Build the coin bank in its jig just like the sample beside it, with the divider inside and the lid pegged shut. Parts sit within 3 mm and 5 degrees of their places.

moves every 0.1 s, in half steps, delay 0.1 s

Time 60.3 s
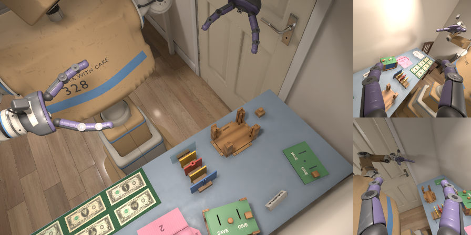C559 R441606328589514544536541416126t500426646i500574647e340626273 L522622382458528414412464531126t500575646i500426647e504580477

hold
Le500516512
Le500536524
Le498548530
Le500554528
Le504552522
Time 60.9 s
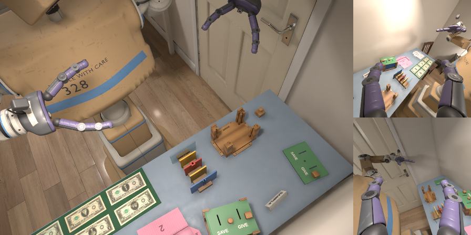C559 R441606328589514544536541416126t500426646i500574647e340626273 L522622382458528414412464531126t500575646i500426647e504586481

Le506552518
Le506552514
Le508552510
Le510552506
Le512552504
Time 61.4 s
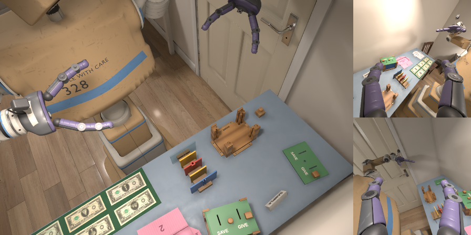C559 R441606328589514544536541416126t500426646i500574647e340626273 L522622382458527414412464531126t500575646i500426647e505600486

L498498500t500496500i500505500e514548500
L494506492508498504500t500488500i500512500e516526494
L490520482516496510500t500488500i500512500e520508488
L484536468528492518500t500490500i500511500
L482552456538486526500t500493500i500511500
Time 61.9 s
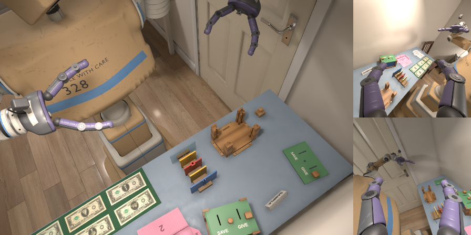C559 R441606328589514544536541416126t500426646i500574647e340626273 L521624380458531415413459528112t500564646i500436647e508609485

L478564448544482530500t500495500i500511500
L476568444548478532500t500495500i500511500
L476570442548474532500t500494500i500511500
L476570442548472530500t500493500i500511500
L474570444548470528500t500492500i500511500
